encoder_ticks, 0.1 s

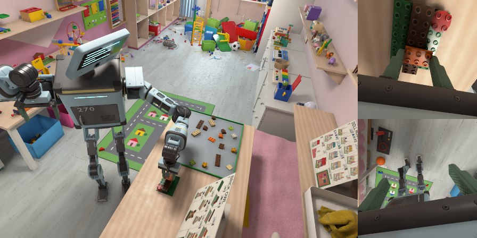R joints 141 35 -78 97 -59 114 -108, 399 -164 425, 0 0 -100, 0 -100 0, 110. L joints 81 53 -60 87 73 -95 -4, 527 384 50, -1 0 -100, -53 -85 0, 47. Torso joints 459. Base. Camera 1216 213 1081, -73 21 -65, 21 97 8
3651,2441,1165,3150,1382,3349,822,110,2967,2653,1364,3033,2875,967,2002,47,459,0,0,2048

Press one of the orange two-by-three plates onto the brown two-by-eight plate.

3650,2440,1165,3149,1381,3349,821,110,2961,2653,1363,3029,2871,975,2000,37,459,0,0,2048
